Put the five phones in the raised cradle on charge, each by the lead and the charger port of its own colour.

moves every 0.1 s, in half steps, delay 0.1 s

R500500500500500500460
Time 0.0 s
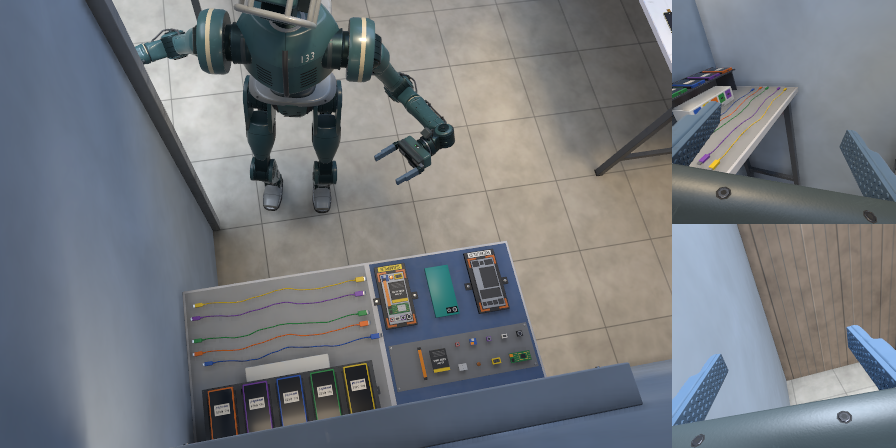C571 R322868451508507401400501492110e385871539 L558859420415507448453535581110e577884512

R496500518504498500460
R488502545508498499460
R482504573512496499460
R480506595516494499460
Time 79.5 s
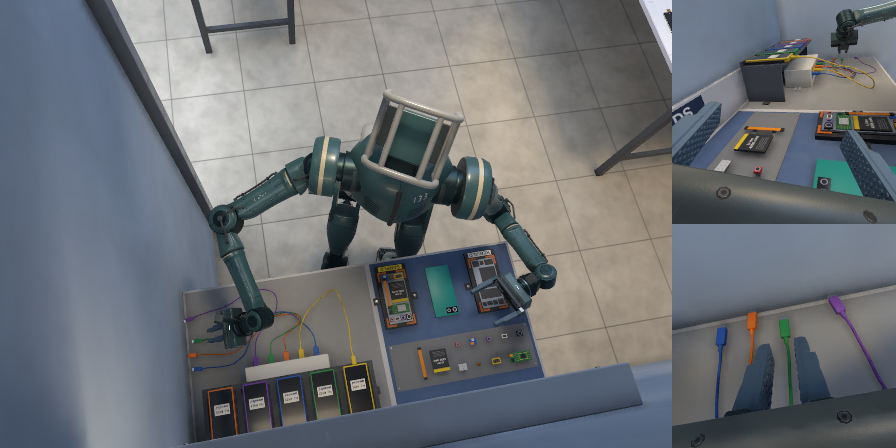C571 R424904300424564488485500599020e441859376 L630879318410507457462534586110e658904407

hold
hold
R500500500
R490504497
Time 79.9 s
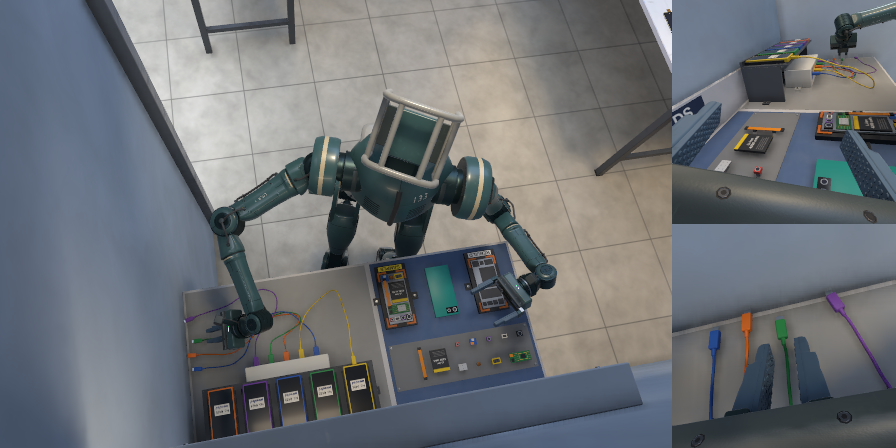C571 R424905300424564489486500599020e441859376 L630879318410507457462535586110e658904407

R472514494
R463520491500502498500
R461524491
R467522491
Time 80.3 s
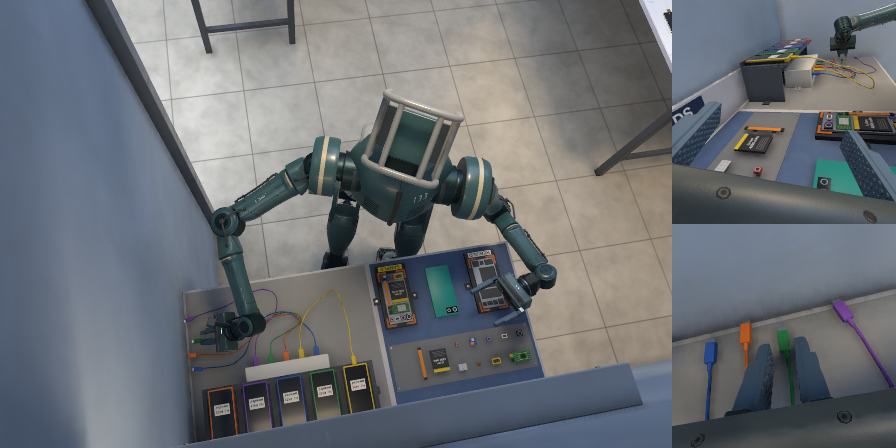C571 R416908298425565490487500599020e441860376 L630879318410507457462535586110e658904407

R476520494
R486518497
R490518499
R492514499
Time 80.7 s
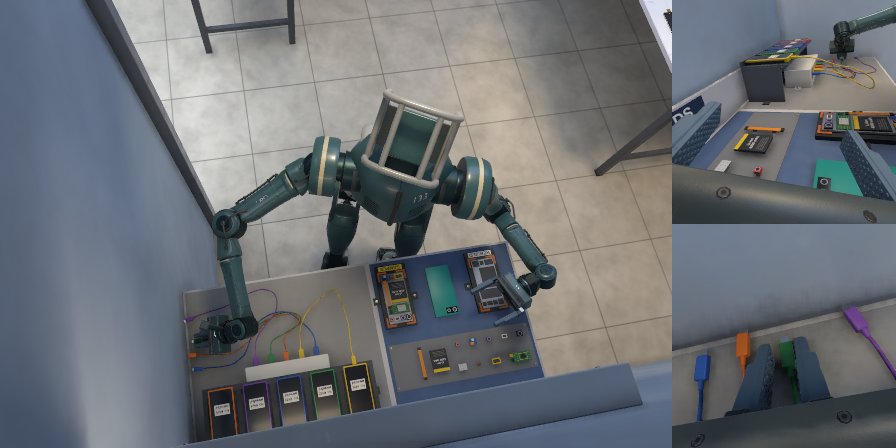C571 R413912297425565490487500599020e442861375 L630879318410507457462535586110e658904407

hold
hold
R500502500500500500480
hold
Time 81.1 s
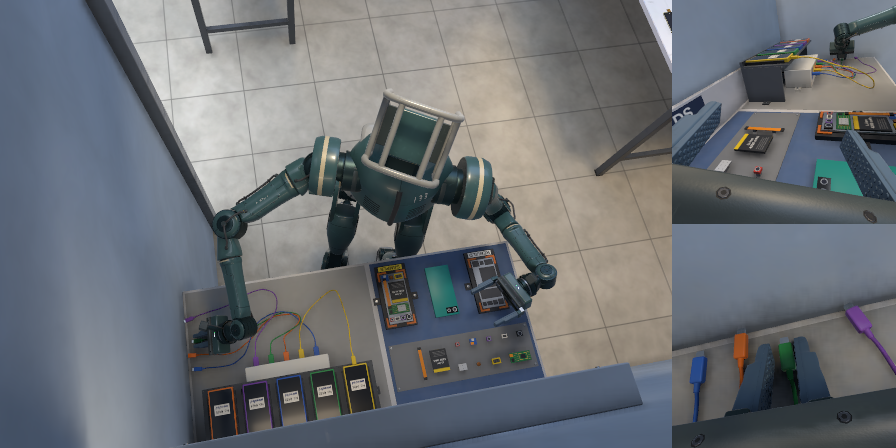C571 R412913297425565490487500599018e442861375 L630879318410507457462535586110e658904407

hold
hold
R498502502
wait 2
R506474503
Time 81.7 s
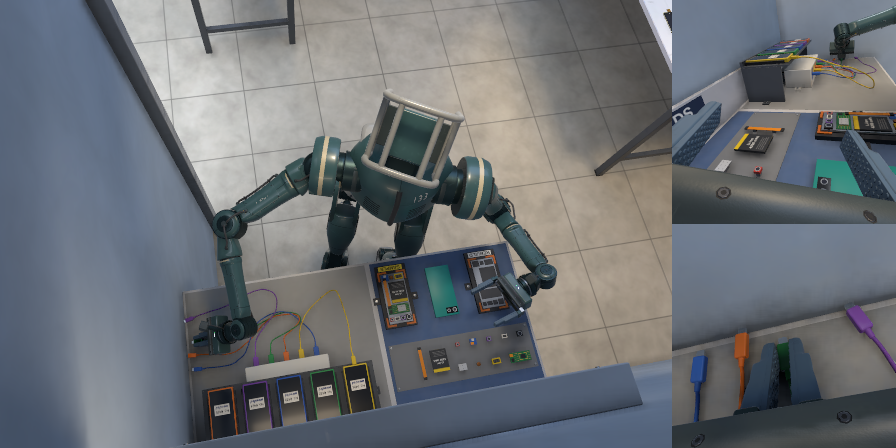C571 R412913297425565489486500599011e442861375 L630879318410507457462535586110e658904407

R514444503502496500500
R526420498500486500500
R538416497500476500500
R544414498500468500500
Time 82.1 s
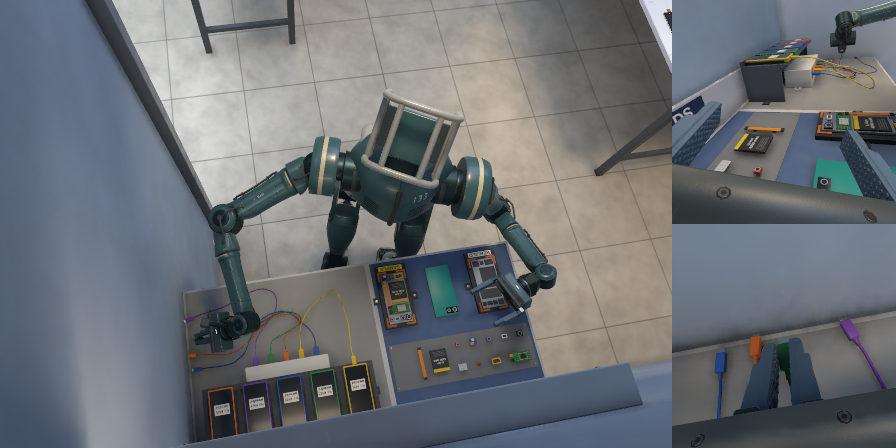C571 R417901297426565484479500598011e440858377 L630879318410507457462535586110e658904407

R548420498500464500500
R554426497500464500500
R561436495500462500500
R567452494500462498500
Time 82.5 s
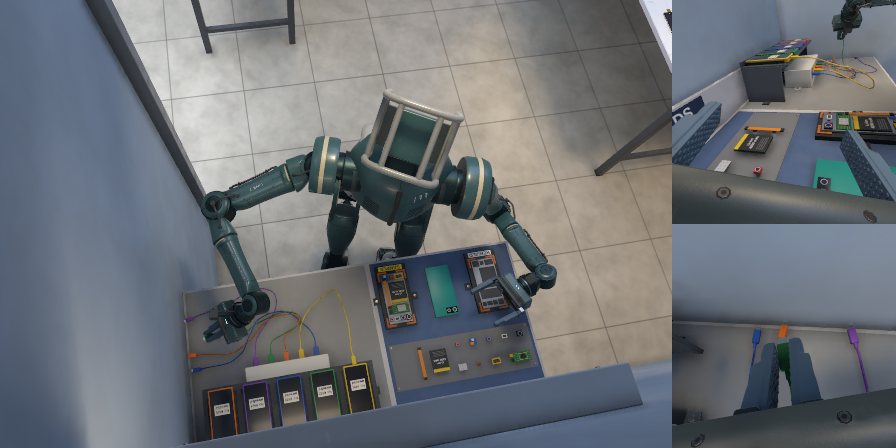C571 R428883297432565465454500589011e435851384 L630879318410507457462535586110e658904407

R575464495500462498500
R585480493500462500500
R591492492500462500500e500492496
R595498490500462498500e501496494
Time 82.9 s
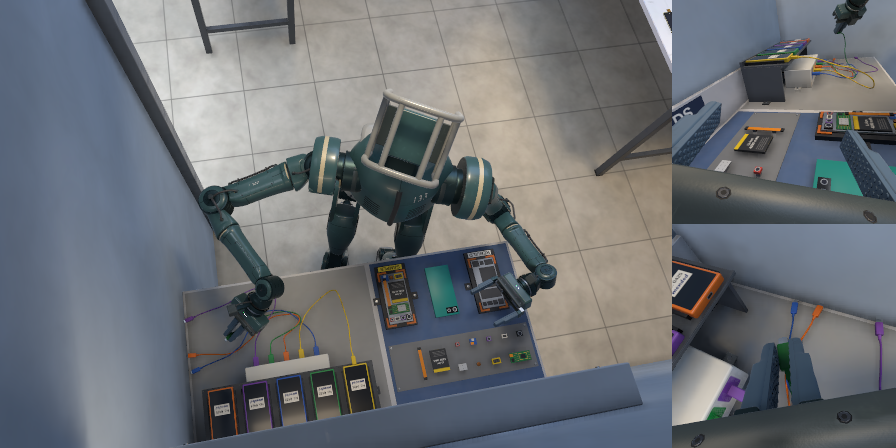C571 R448877296447565445428500569011e434848387 L630879318410507457462535586110e658905407

R595498490500462498500
R597502491500462500500
R597502491500462500500
R595500492500462498500
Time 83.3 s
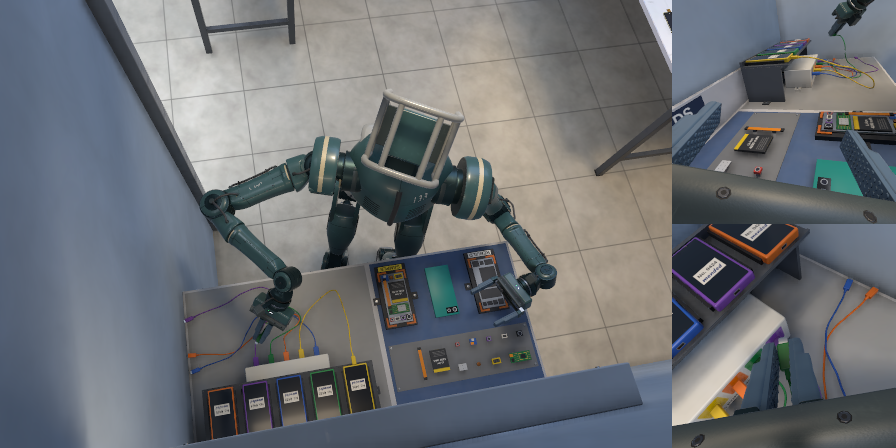C571 R470877294465565432411499545011e435850383 L630879318410507457462535586110e658904407

R595500492500462498500
R595500490500462500500
R595502488500462500500e515504469
R594506482500462498500e517504467
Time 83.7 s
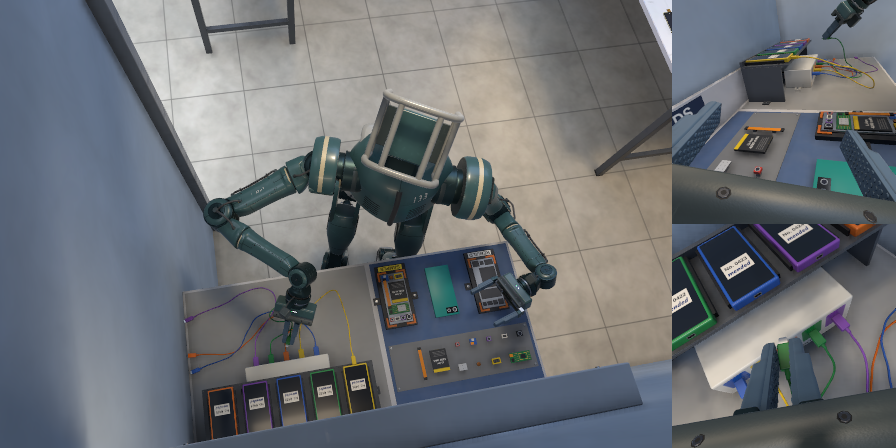C571 R491877292486565425402500518011e438851377 L630879318410507457462535586110e658904407

R587510474500462498500e519506466
R569518464500466498500
R552522458498470500500
R530522460498476500500
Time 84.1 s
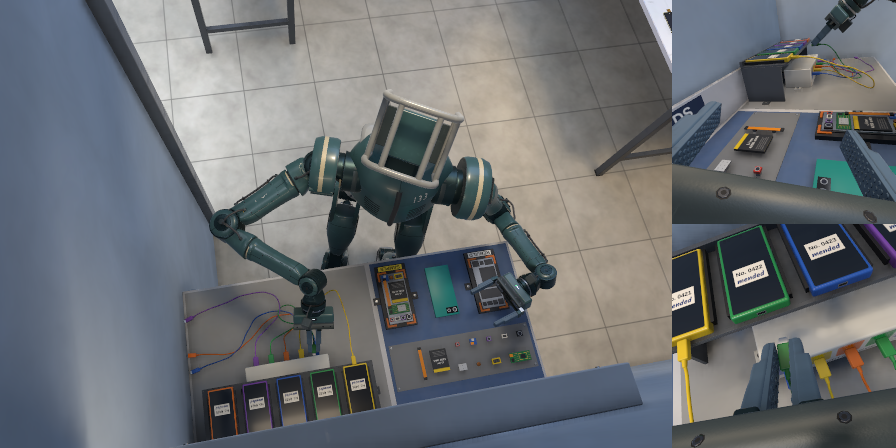C571 R506880285506565424400500492011e443853370 L630879318410507457462534586110e658905407

R515518467500482498500
R506510480500490498500
hold
hold
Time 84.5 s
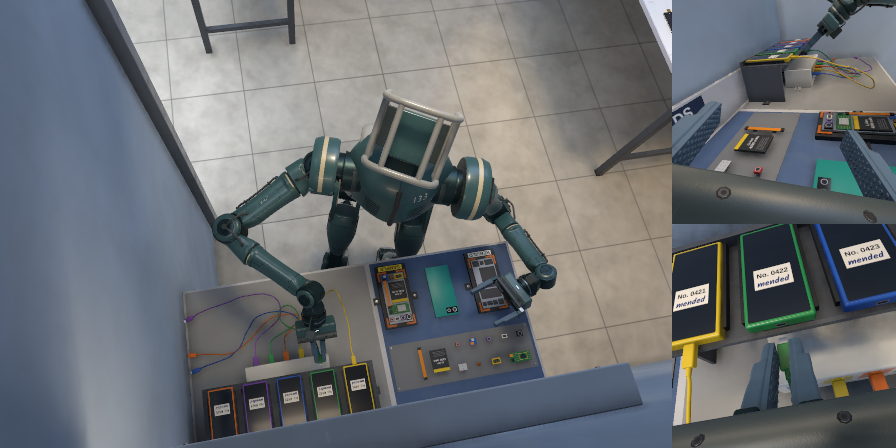C571 R509883280513565425401501483011e444854369 L630879318410507457462535586110e658905407

hold
R499500494500500502500
R499500486
R501498486
R503498488498502500500
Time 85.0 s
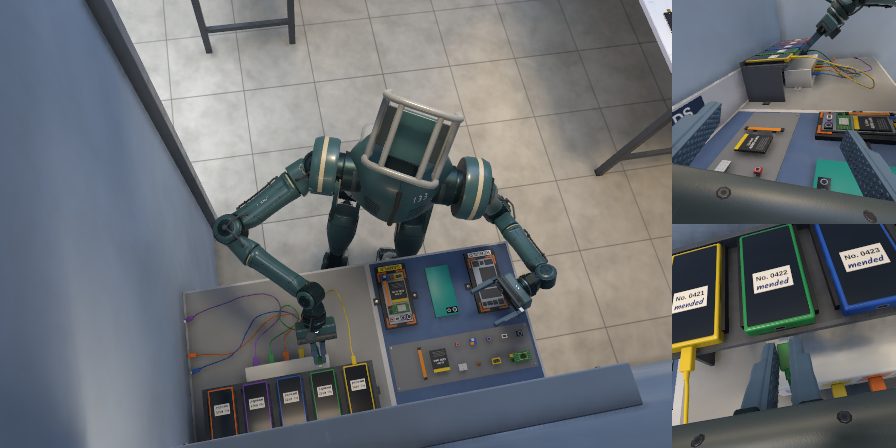C571 R508883279513565425401500483011e445855368 L630879318410507457462535586110e658905407

R503500488
R501502486500500500500
R501500490
hold
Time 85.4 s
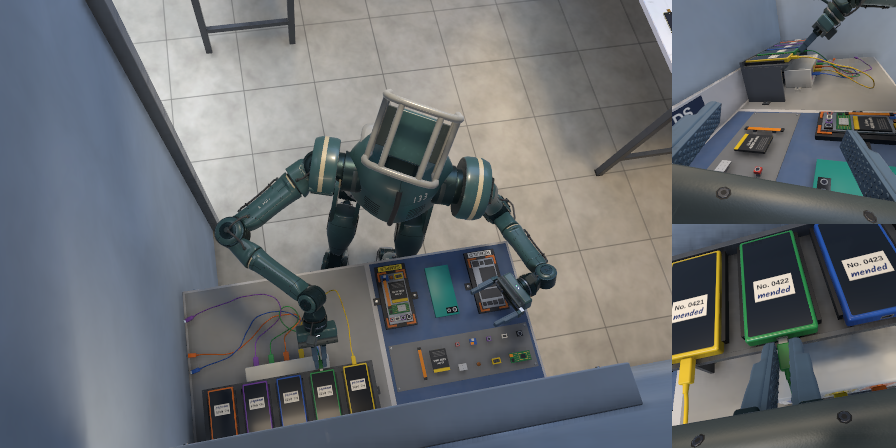C571 R509883276512565425401500484011e446855366 L630879318410507457462535586110e658905407

hold
R501502488
R502504480
R502504476
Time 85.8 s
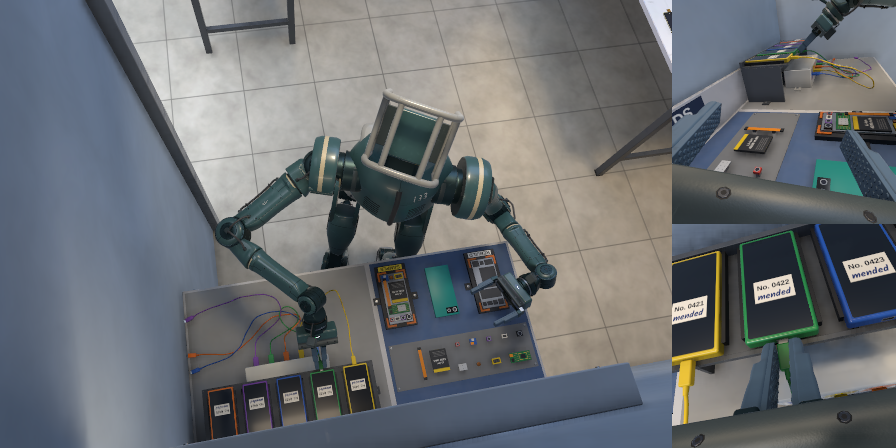C571 R509883276512565425401500484011e447855365 L630879318410507457462535586110e658905407

R502506472498502500500
R502506478
hold
R499502490
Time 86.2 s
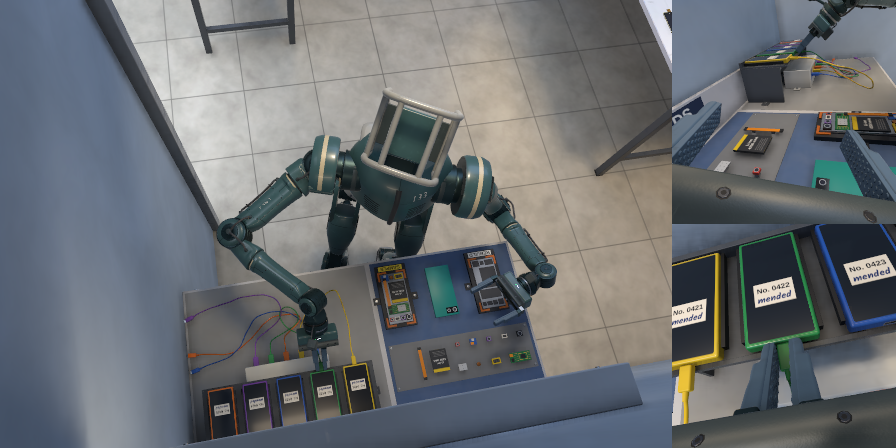C571 R509883275512566425401500484011e447855364 L630879318410507457462535586110e658905407

R498500502
R498500504
hold
hold
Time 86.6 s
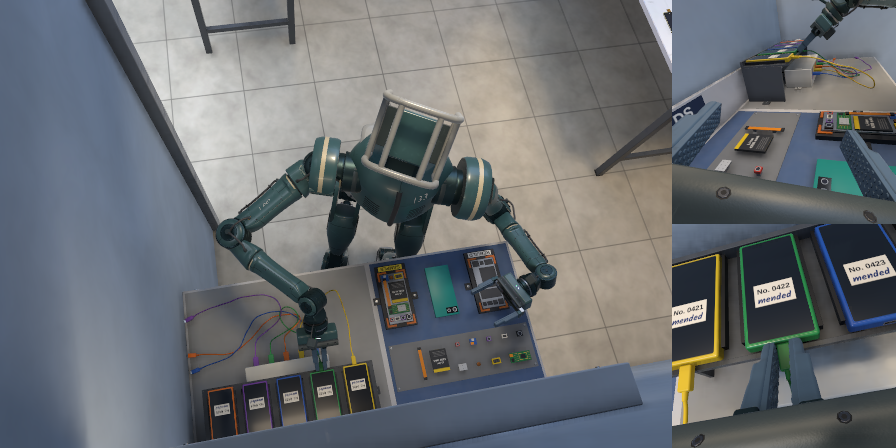C571 R509883275512565425401500485011e447855365 L630879318410507457462535586110e658905407

hold
R500500500500500500510
R500500500500500500509
hold
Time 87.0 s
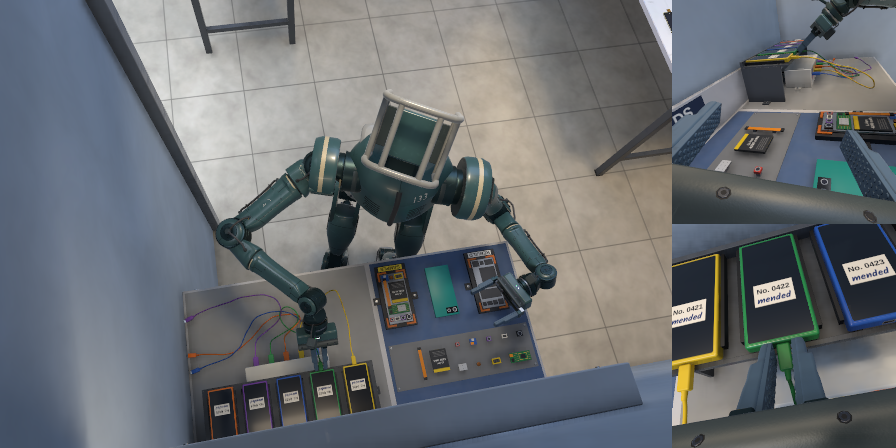C571 R509883275512565424401500485020e447855365 L630879318410507457462535586110e658905407

hold
R500496504
R495476514500502500500
R482454522500506500500
R455448530500516500500e476466524
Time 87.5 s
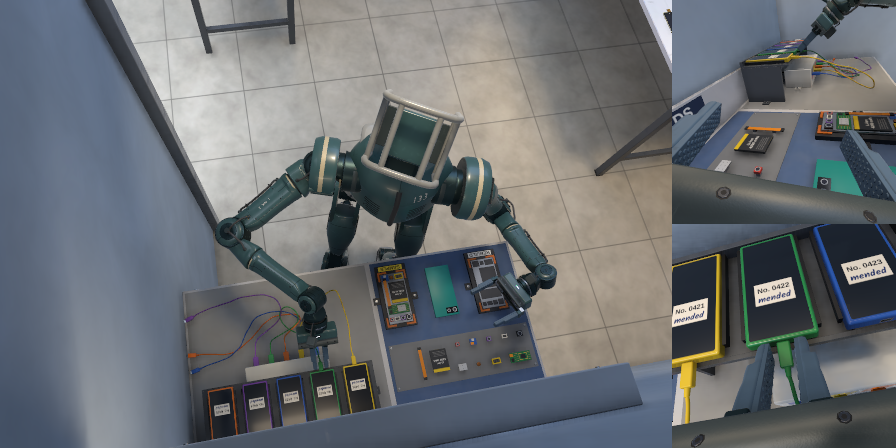C571 R509881276511564424401500485020e446854366 L630879318410507457462535586110e658905407

R431456532500524500500
R411468526500532500500
R404480518500536500500
R399486507500538502500
